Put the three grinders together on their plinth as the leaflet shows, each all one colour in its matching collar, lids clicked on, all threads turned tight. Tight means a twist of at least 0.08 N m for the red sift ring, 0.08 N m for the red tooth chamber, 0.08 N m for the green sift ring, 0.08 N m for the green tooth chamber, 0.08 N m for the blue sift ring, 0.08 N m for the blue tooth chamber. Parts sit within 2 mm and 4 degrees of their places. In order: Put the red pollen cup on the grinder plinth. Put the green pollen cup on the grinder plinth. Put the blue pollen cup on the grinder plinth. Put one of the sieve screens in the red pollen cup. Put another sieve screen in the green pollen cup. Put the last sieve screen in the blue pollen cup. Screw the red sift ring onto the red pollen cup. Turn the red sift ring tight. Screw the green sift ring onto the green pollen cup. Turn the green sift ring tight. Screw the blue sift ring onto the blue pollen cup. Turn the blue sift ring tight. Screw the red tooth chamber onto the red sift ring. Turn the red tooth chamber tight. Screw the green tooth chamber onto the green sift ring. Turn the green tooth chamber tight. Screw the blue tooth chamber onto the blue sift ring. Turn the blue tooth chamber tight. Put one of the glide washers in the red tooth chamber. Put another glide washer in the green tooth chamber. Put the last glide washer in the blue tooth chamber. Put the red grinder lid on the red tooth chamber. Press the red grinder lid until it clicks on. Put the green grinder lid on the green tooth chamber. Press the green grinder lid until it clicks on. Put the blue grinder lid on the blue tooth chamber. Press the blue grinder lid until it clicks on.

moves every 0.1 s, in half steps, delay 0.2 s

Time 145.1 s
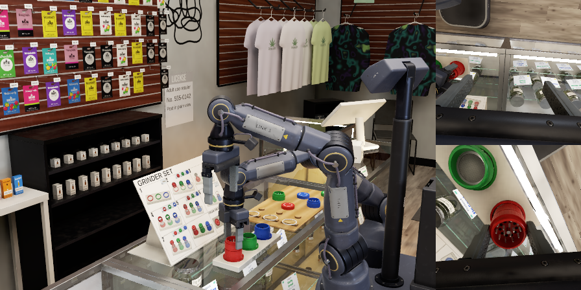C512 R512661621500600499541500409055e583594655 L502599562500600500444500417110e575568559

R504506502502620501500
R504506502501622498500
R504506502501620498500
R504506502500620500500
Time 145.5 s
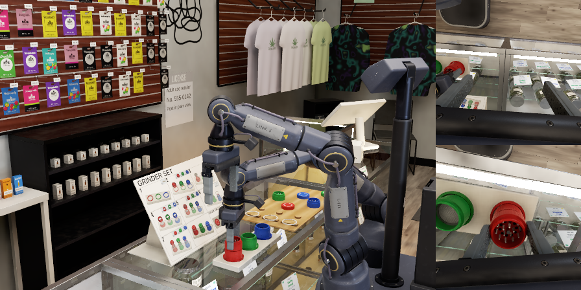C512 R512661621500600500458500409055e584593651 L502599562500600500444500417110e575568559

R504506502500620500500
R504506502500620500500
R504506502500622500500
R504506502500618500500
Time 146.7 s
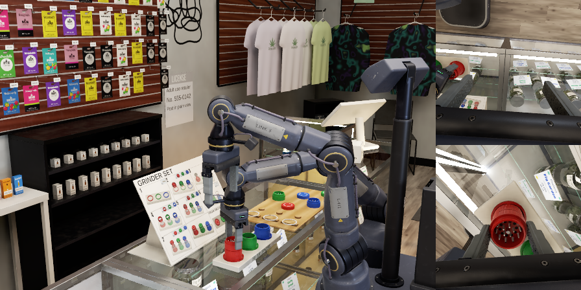C512 R512661621500600500462500593055e589593639 L502599562500600500444500417110e575568559

hold
R504502502500500500516
R504500502
hold
R504500502498496499500
R504500502500474500500
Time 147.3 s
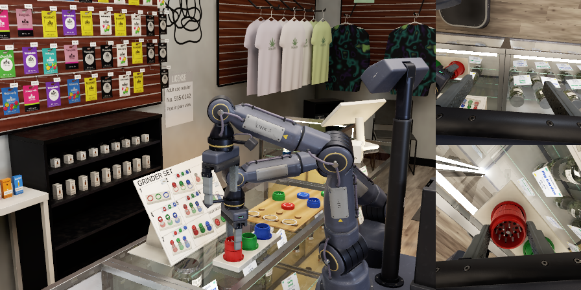C512 R512661621500600500465500594055e589594638 L502599562500600500444500417110e575568559

R502498501500446500500
R503496499500416500500
R502498501500396500500
R504498502499382502500
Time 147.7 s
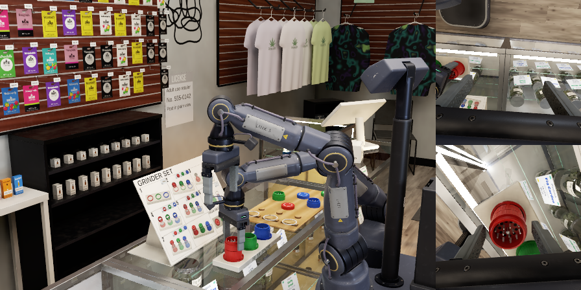C512 R512661621500600500443500582071e588594639 L502599562500600500444500417110e575568559

R504498502500382500500
R504498500500380500500
R503498499500380500500
R502498501500380500500
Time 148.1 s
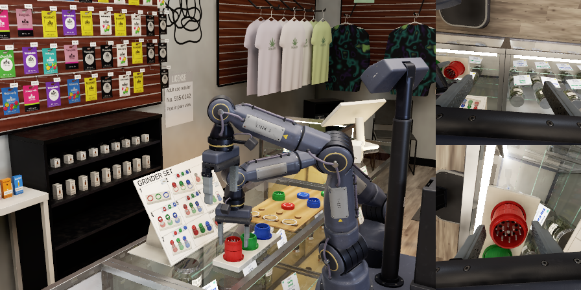C512 R512661621500600500401500514071e587593643 L502599562500600500444500417110e575568559

R502498501500382500500
R502500501500380500500
R502498501500382500500
R502498501500380500500
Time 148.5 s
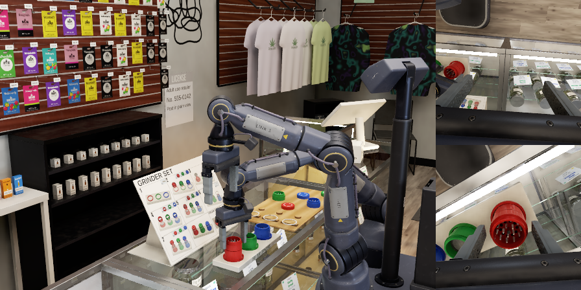C512 R512661621500600500424500435071e586593648 L502599562500600500444500417110e575568559

R504498500500380500500
R504500500500380500500
R504500500500380500500
R502500501500380500500
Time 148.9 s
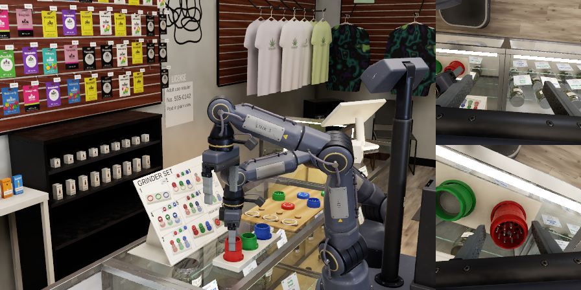C512 R512661621500600500498500400071e584593652 L502599562500600500444500417110e575568559

R503498499500380500500
R504498500500380500500
R504498500500382500500
R504498502500382500500
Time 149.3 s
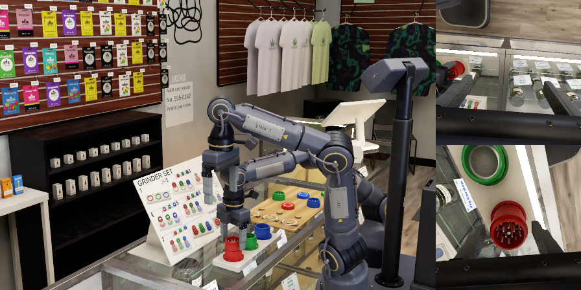C512 R512661621500600500574500433071e582595656 L502599562500600500444500417110e575568559

R502498501500380500500
R503498499499380502500
R504500500499380502500
R504498500500380500500
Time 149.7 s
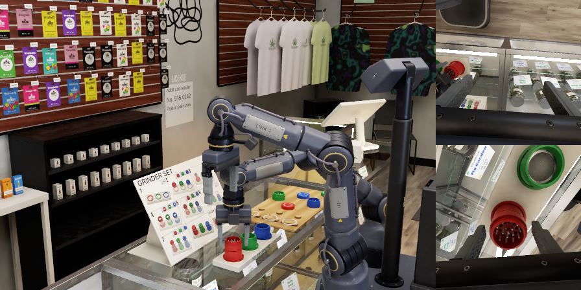C512 R512661621500600500599500511071e580596659 L502599562500600500444500417110e575568559

R504498502502382501500
R502500501500382500500
R504500502500382500500
R504500502500380500500
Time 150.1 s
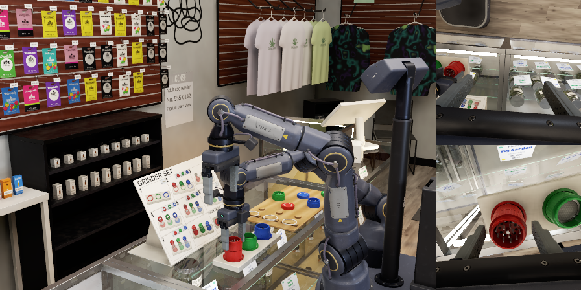C512 R512661621500600500566500575071e579598663 L502599562500600500444500417110e575568559

R504498502500384500500
R504498502500402500500
R502498501499426502500
R503498499499458502500
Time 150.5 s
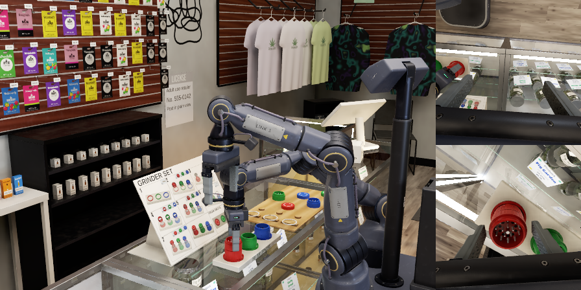C512 R512661621501600500479500598071e577600665 L502599562500600500444500417110e575568559

hold
hold
hold
R504498502500502500460
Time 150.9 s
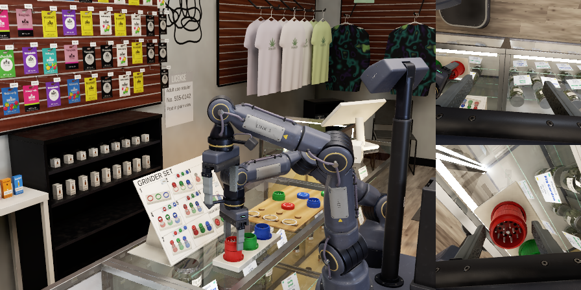C512 R512661621500600500454500589071e577601667 L502599562500600500444500417110e575568559

R504498502500500500460
R504498502500500500460
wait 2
R503500499500500500460
R503500499500500500490
